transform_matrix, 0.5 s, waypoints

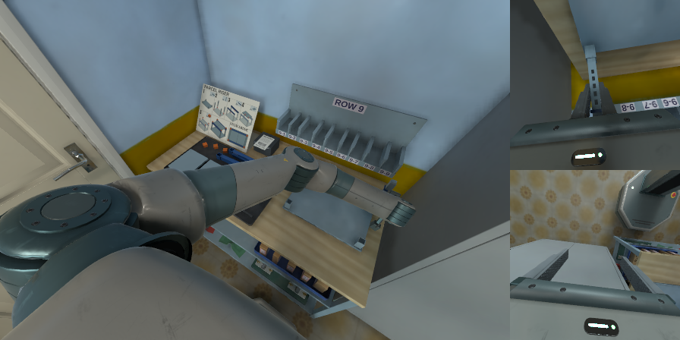R 360 -496 1041, 0 0 -100, 0 100 0, 128. L 779 -146 910, 76 0 -64, 0 100 0, 19. Base. Head 34 49. Camera 120 40 1576, 54 37 -75, 56 -83 0
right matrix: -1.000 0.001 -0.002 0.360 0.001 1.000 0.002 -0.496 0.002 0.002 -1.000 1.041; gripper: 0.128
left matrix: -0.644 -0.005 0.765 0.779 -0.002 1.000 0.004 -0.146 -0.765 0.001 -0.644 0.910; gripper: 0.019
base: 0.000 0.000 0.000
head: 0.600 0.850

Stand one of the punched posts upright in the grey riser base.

right matrix: -1.000 0.001 -0.001 0.360 0.001 1.000 0.001 -0.496 0.001 0.001 -1.000 1.041
left matrix: -0.643 -0.014 0.766 0.779 -0.008 1.000 0.012 -0.146 -0.766 0.002 -0.643 0.888; gripper: 0.000
base: 0.000 -0.001 0.000
head: 0.598 0.850
